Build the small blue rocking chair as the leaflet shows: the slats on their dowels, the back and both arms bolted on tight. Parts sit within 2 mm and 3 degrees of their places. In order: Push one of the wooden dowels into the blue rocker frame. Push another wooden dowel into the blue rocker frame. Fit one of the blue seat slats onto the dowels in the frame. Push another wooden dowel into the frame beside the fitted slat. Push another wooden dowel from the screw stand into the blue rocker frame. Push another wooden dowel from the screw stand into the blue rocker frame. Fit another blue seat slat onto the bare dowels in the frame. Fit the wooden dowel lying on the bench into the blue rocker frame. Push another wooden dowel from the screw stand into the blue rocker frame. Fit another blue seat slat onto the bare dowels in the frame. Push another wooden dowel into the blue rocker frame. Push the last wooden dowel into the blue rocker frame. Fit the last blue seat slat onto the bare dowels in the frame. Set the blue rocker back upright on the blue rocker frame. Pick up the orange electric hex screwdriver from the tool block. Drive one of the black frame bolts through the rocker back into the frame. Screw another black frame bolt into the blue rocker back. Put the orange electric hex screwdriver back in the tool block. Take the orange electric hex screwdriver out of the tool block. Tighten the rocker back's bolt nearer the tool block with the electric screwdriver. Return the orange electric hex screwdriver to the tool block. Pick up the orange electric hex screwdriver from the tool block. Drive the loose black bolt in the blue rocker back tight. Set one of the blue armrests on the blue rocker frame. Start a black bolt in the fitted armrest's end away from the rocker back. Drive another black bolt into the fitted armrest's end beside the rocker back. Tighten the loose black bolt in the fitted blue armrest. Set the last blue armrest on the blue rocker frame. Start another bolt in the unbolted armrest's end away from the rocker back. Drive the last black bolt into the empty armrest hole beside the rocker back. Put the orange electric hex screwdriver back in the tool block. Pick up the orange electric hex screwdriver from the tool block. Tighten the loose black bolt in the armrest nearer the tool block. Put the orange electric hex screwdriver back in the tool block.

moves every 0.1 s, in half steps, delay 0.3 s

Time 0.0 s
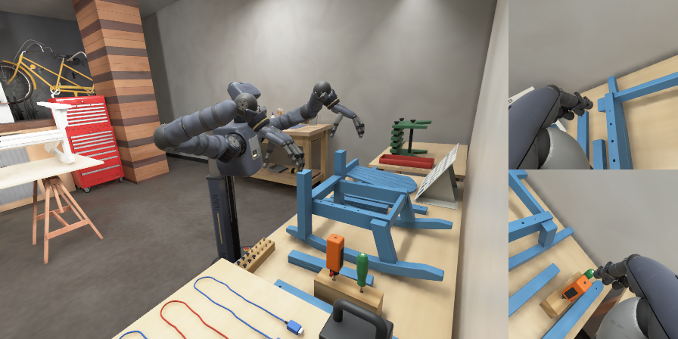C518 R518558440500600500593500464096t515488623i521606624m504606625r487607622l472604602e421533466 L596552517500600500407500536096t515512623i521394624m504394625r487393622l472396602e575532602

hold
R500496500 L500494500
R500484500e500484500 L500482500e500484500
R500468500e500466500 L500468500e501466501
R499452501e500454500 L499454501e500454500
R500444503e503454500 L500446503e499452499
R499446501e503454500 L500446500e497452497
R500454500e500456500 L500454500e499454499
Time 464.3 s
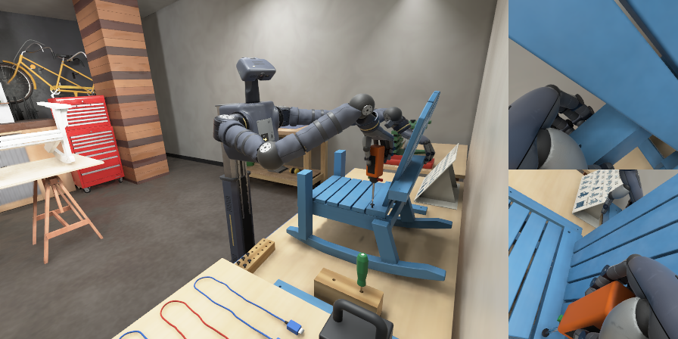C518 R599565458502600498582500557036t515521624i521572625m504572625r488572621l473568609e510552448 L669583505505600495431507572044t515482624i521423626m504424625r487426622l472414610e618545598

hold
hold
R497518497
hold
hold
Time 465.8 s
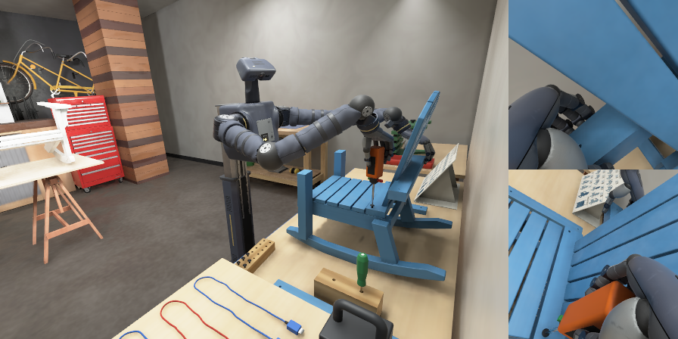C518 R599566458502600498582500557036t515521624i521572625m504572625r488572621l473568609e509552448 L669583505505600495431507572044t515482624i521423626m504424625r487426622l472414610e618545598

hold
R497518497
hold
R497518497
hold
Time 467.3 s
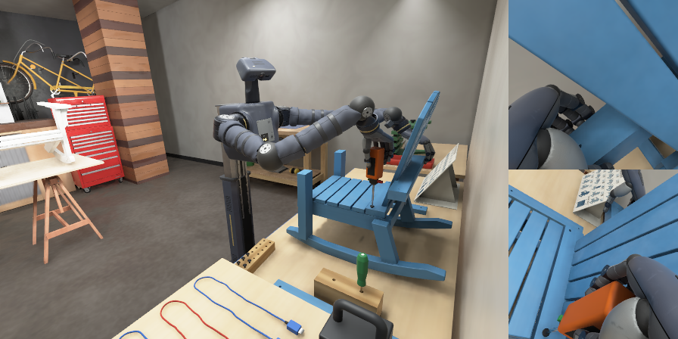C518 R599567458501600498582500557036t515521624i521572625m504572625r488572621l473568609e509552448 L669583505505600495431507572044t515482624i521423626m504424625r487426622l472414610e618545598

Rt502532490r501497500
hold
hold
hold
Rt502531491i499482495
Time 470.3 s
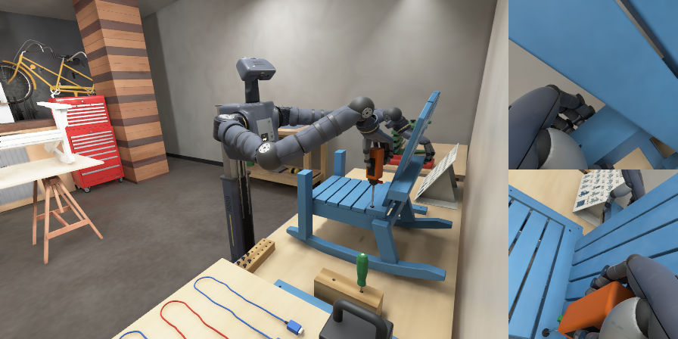C518 R599567458502600498582500557036t515521624i521572625m505572625r488572622l473568609e509552447 L669583505505600496430507571044t515483624i522424626m504424625r487426622l472414610e618545598

R497516497
hold
hold
R497516497
R497516497
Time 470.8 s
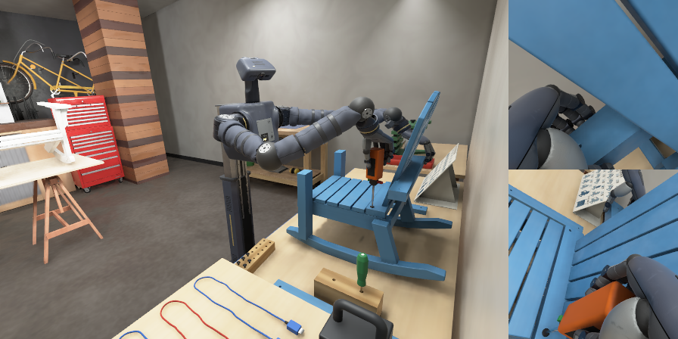C518 R599567458502600498582500557036t515521624i521572625m505572625r488572622l473568609e509552447 L669583505505600496430507571044t515483624i522424626m504424625r487426622l472414610e618545598

R497516497
hold
R497516497
hold
R497518497 Lt502456484
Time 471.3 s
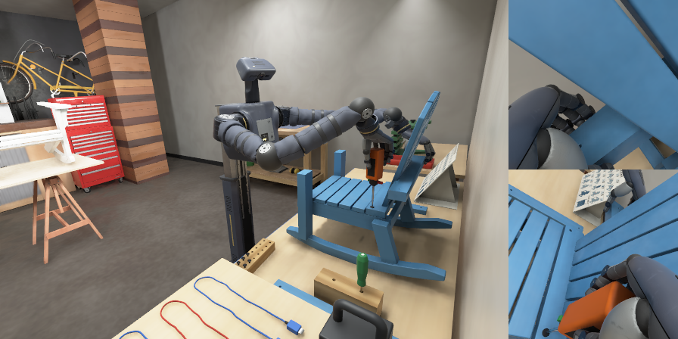C518 R599568458502600498582500557036t515521624i521572625m505572625r488572622l473568609e509552447 L669583505505600496430507571044t515483624i522424626m504424625r487426622l472414610e618545598

hold
hold
Rt506533489m499490498r500496499
Rt510534489i499483495
Rt515534490i499485496
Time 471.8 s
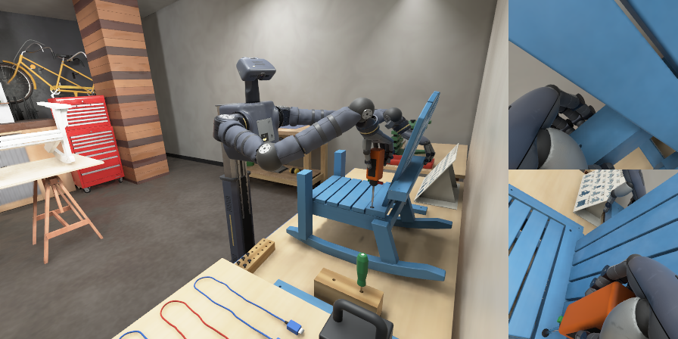C518 R599568458502600498582500558036t510521624i521570625m505573625r488575622l473568609e509552447 L669584505505600496430506571044t516483624i522424626m504424625r487426622l472414610e618545598

R497508497t520534490i499487496r500493499
R500494494t536533492i498495499
R501488493t536530494i498497499
Rt535527495i498498499
Rt533525496i498498499m495487496r500497500
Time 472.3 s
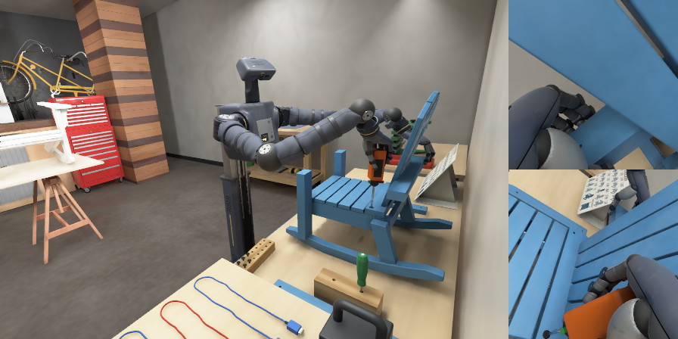C518 R598568458501600499580500560033t492522620i522563624m508577626r487573622l473568609e509553448 L669584504505600495430507571044t516483624i522424626m504424625r488426622l472414610e618545598

Rt532523497i498498499
Rt532522498m495487497r499498500
R499490499497502497500r499497500
R497488497497488497500t532524497m495487497
R497488497497476500500
R499490499497472500500t530526495i498495499r500497499
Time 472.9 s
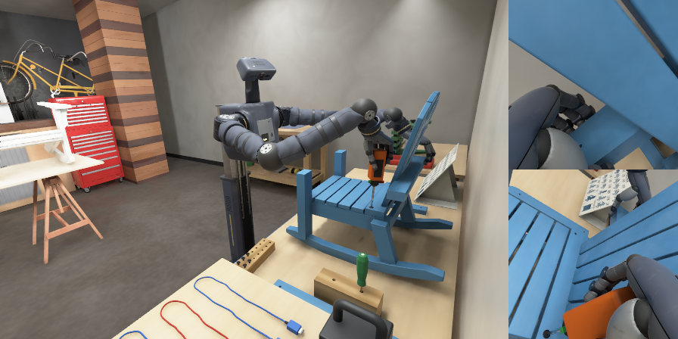C518 R598568458501600500579500562035t493521621i521565624m508577626r487572622l473568609e510552448 L669584504505600496430507571044t516483624i522424626m504424625r488426622l472414610e618545598

R497490500497470497500t529529493i498492498m497483495
R494490500499470499500t528532491i498489497m497482494
R494490500499470499500t526535489i499487496
R496492501499468499500t524535488i499486496
R496492501500468497500m499484495
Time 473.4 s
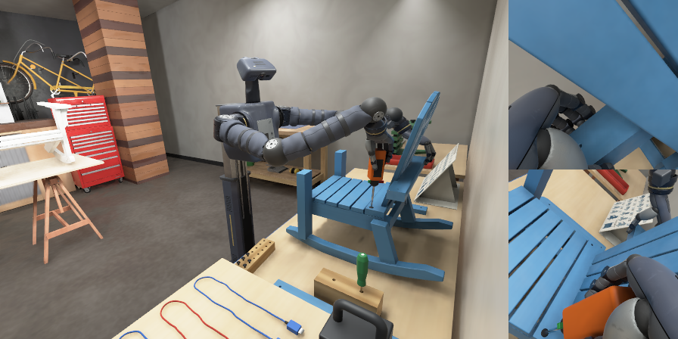C518 R598568457501600499557500582038t505520623i521569625m505577626r486569621l473568609e516548451 L669584504505600496430506571044t515483624i522424626m504424625r488426622l472414610e618545598

R496492501501468499500t519535488i499484496
R494492503500478500500i499483495m500486495r502496499e517470511
R496492504500492500500t514534488e506482503
Rt512533489
R496492501t511532489m501488496r501498500
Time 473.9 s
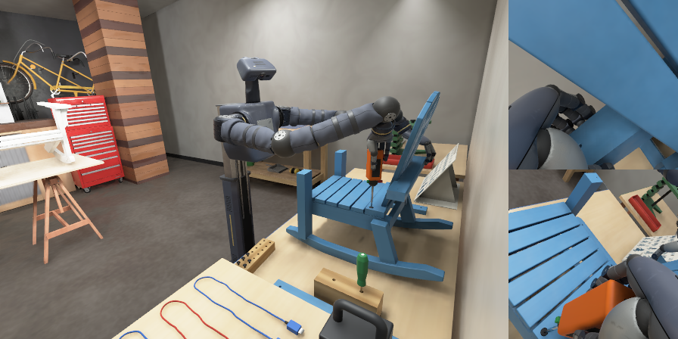C518 R598568457502600500527500596038t518521624i520572625m502575626r486568621l473568609e523541456 L669584504505600496430506571044t515483624i522424626m504424625r488426622l472414610e618545598

Lt502458485i498528491
R497486503t510532490 Lt501479496i499514498m500506499r500503499l500499500
R497476503 Lt500501500i501500500m500499500r500499500l500499500
R497466503t509531490 Lt500502500i501498500m500498500r500498500l500498500
R496460504499502499500t506530490i499483495r500498500 Lt500502500i501497500m500497500r500497500l500497499
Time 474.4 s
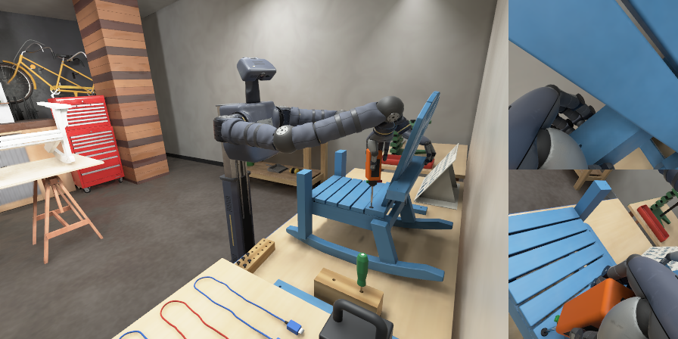C518 R598568457501600500525500597038t520520624i520571625m503574626r488566621l473568609e524540457 L669584504505600496430506571044t515483624i521424626m504424625r488426622l472414610e618545598

R494478503t495525492i500481495m501492497 L496486504t500502500i500496500m500496500r500496500l500496499
R497494500500502500500t490523494i501482496m501494498r500499500 L499476501t500508500i500493500m500492500r500492500l500492497
Rt489523494 L500464500t500514499i499485499m500484499r500485499l500489495
Rt488523494 L499456501t500511499i499489499m500489499r500488499l500492496
R499496501t490524493i501483496 L497456500t500506500i499496500m500495500l500493497
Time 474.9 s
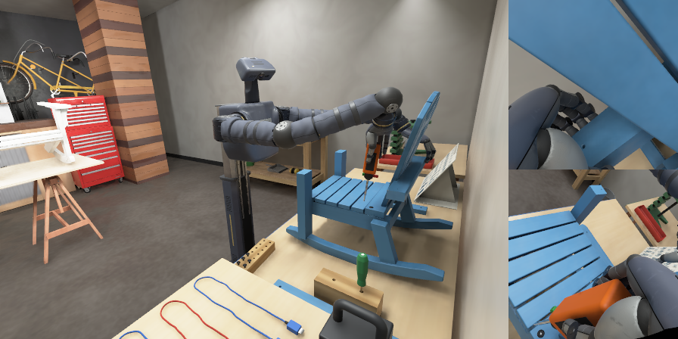C518 R597562457502600499526500597034t530523624i518573625m502570625r488565621l473568609e524537457 L669580504505600495430508571055t515488625i522418626m504419626r487420622l472409608e618544598

Rt491524493i501484496 L497462503t500501500r500499500l499497499
Rt492524493i501486496 L499474501l499499499
Rt493525493i501486497m502492497 Lt500499500i500501500m500501500l500502501
Rt494527492 Ll500504502
Rt495530491i500485497m501491497r501495498 Ll500504502
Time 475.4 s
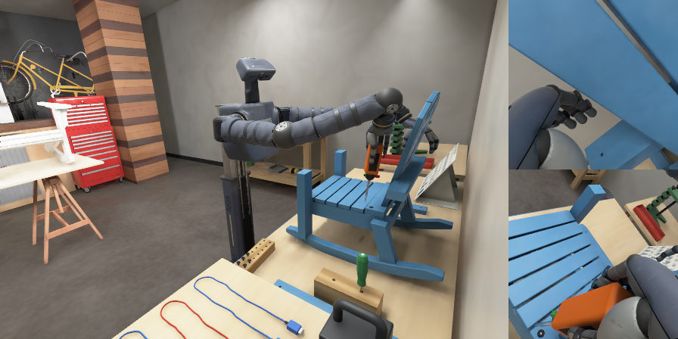C518 R597562457502600499526500596037t520520625i520571625m502572625r487568622l473568609e524537457 L668570504506600495430508571074t515498624i521409626m504409625r487409621l472401605e618540597

Ri500485496m501490496 Ll500504502
hold
Rr500495499
R503498500 L501502499
hold
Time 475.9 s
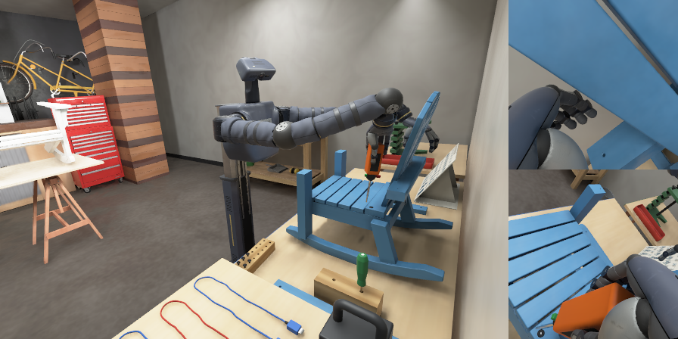C518 R598562457502600499526500596037t517520625i521571625m504573625r488569622l473568609e524537457 L669570504505600495430508571073t515497624i521409626m504409625r487409621l472407608e618540597

Rt497531490
hold
hold
R490478499500504500500t500532490i500484496m500487497r501495499 L497480508
R482462496500512500500m500487496e476490476 L499464521
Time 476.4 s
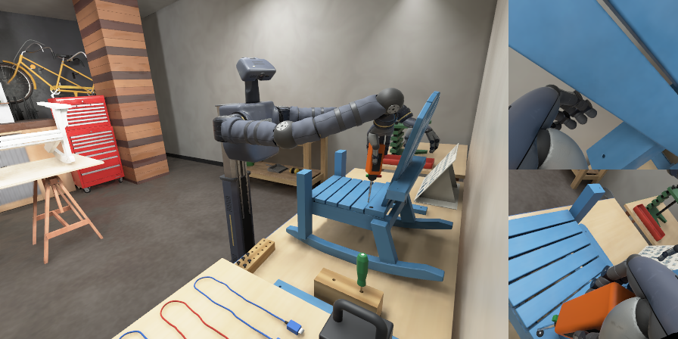C518 R598562457502600499527500596038t514520624i521571625m504574625r487568622l473568609e524537457 L669571504505600495430507571073t515497624i521409626m504409625r487409621l472407608e618540597

R466466492500522500500t501533490 L500468551501500501500
R450484487500532500500t501532490 L497486579503500503500
R443496486500538500500 L489500593503500503500
R446496486500538500500 L478500591503500503500e494500588
R446496486501538501500t502531491i499485496 L449502568504500504500e490496578
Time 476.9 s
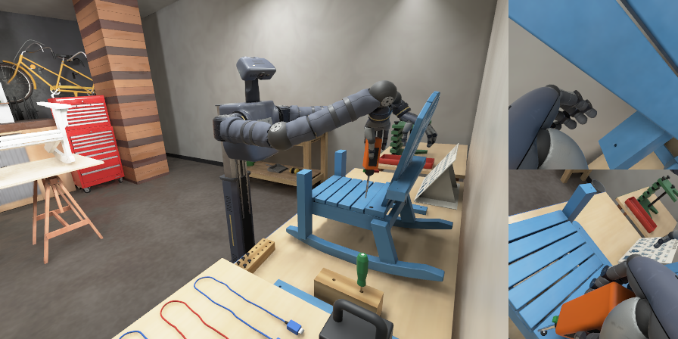C518 R592557455501600499541500591038t513520624i522570625m504574625r487568622l473568609e515539450 L669566514505600496430506571073t515497624i521409626m504409625r487409621l472407608e619538605

R445494487503538500500 L424500540503500506500
R443494486501538499500e421514469 L411498510503500506500
R443498483500538500500 L411500493504500504500
R446498483501538501500 L428500487
R446498486501536501500 L450500493
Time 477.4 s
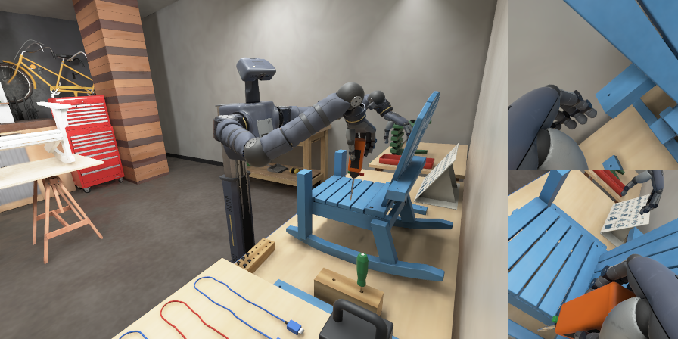C518 R577556451501600499570500572038t514520624i521570625m504574625r487568622l473568609e494547439 L654566529502600498430502571073t515497624i521409626m504409625r487409621l472407608e617538623

R448496487501536501500 L475500497
R448494487501538501500
R446494486500538500500
R448496485500536500500
R456496487501530501500
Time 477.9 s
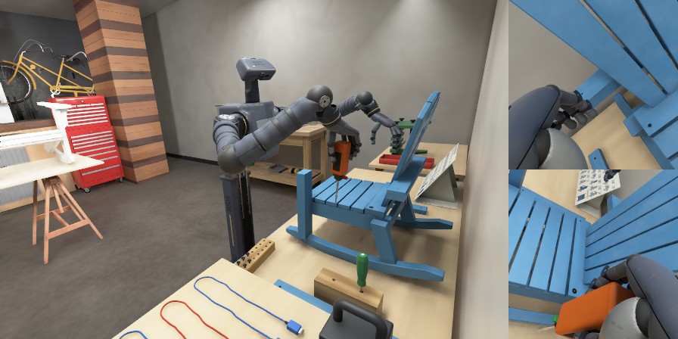C518 R563556447500600500590500544038t514520624i521570625m504574625r487568622l473568609e475549435 L643566527501600500430501571073t515497624i521409626m504409625r487409621l472407608e617538623

R469498492501522501500
R483498497500512500500
hold
Rt502531491i499486496r501495498
hold
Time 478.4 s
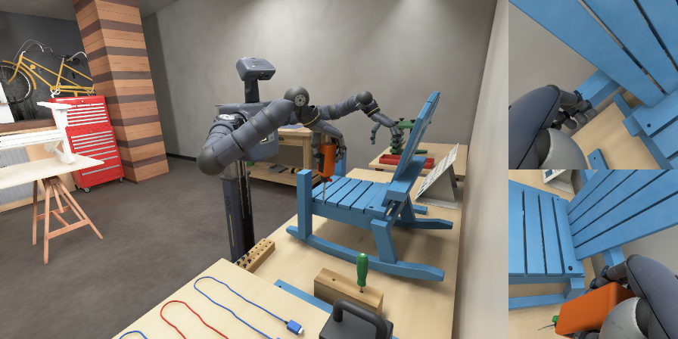C518 R553556444500600500598500521038t514520624i521570625m504574625r487567622l473568609e462548435 L643566527500600500430501571073t515497624i521409626m504409625r487409621l472407608e617538623

hold
B500500504
B500500511
Rt501532490i500485496m500488497r500497499 B500500519
L500500503 B500500527
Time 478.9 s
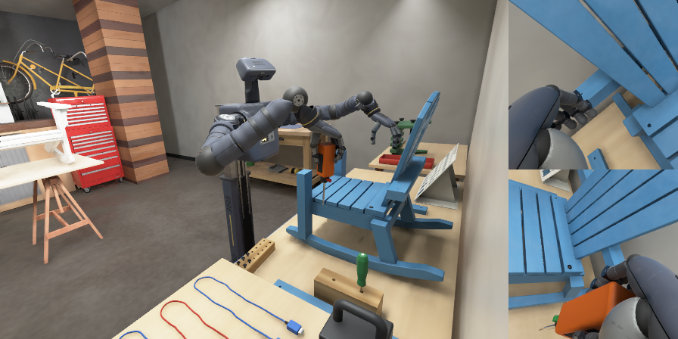C518 R553556444500600500598500521038t515520625i521571625m504573625r487567621l473568609e462548435 L643566527500600500430501571073t515497624i521409626m504409625r487409621l472407608e617538623

L501500504 B500500535
B500500542
R501496504 B500500548
L499500504 B500500554
B500500560
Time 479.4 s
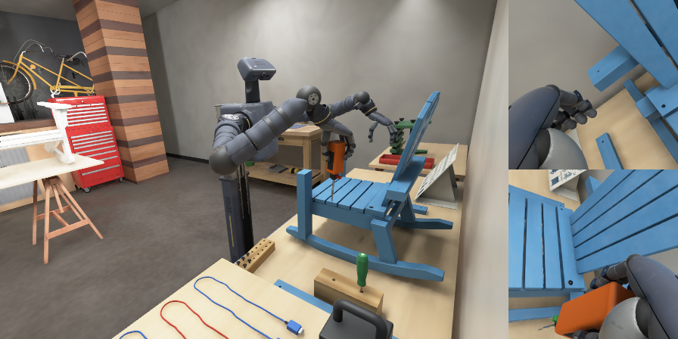C518 R567556452500600500595500531038t515520625i521571625m504574625r486567621l473568609e477548433 L647566544501600500423501563073t515497624i521409626m504409625r487409621l472407608e610538637

B500500566
B500500571
Rt501531490 B500500575
R500498503 B500500578
L499498501 B500500581
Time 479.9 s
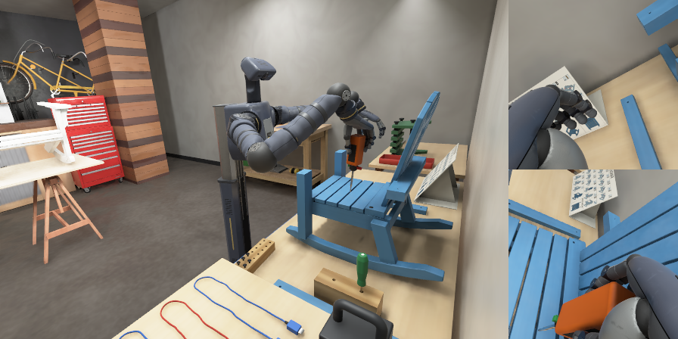C518 R592556473500600500585500552038t515520624i521571625m504574625r486567621l473568609e509548434 L649566581501600500410501544073t515497624i521409626m504409625r487409621l472407608e592538663

B500500584
B500500585
R499496501 B500500586
L499500501 B500500586
B500500585
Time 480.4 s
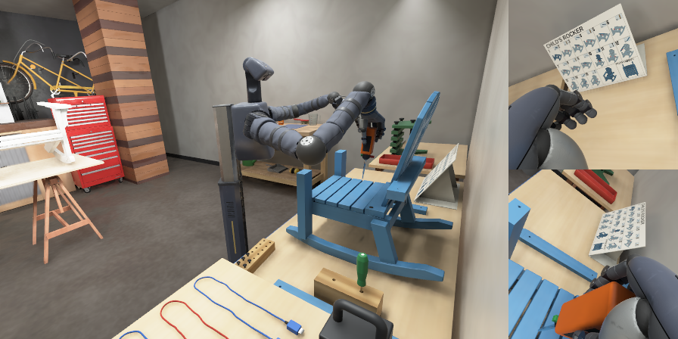C518 R616556509500600500566500575037t515520624i521571625m504574625r486567621l473568609e549548447 L639566629501600500401501516073t515497624i521409626m504409625r487409621l472407608e560538690

B500500584
L497498500 B500500581
B500500579
B500500575
B500500571
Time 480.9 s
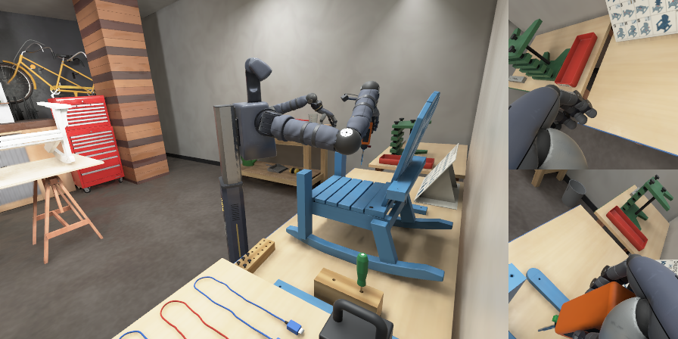C518 R629556552500600500540500592037t515520624i521571625m504574625r486567621l473568609e584548472 L614566673501600500401501484073t515497624i521409626m504409625r487409621l472407608e520538707

B500500565
R500498497 B500500560
L500500497 B500500554
B500500547
Rt500531490m501488496 B500500540
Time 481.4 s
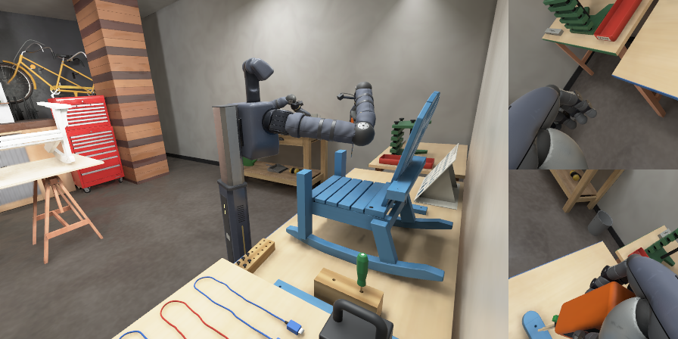C518 R630556588500600500515500599037t515520624i521571625m504574625r486567621l473568609e606548500 L584566701501600500408501460073t515497624i521409626m504409625r487409621l472407608e485538711

R499496496 L501498499 B500500534
B500500527
R500498497 L501498499 B500500518
B500500510
R501498496 L503500497 B502500503
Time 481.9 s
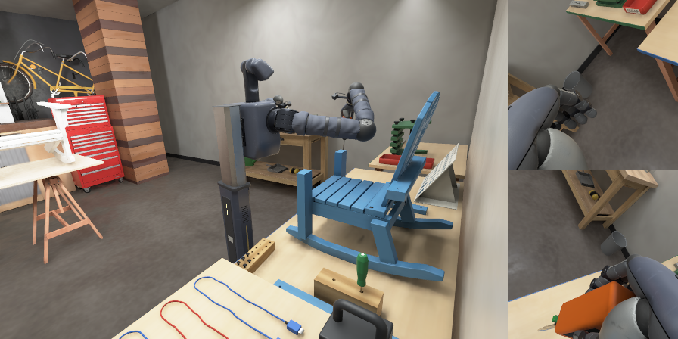C518 R626556608500600500501500600038t515520624i521571625m504574625r487567621l473568609e615548517 L565566714501600500415501447073t515497624i521409626m504409625r487409621l472407608e465538709

B510500500
B522500499
L503502503499500501500 B534500500
B545500500
B554500500
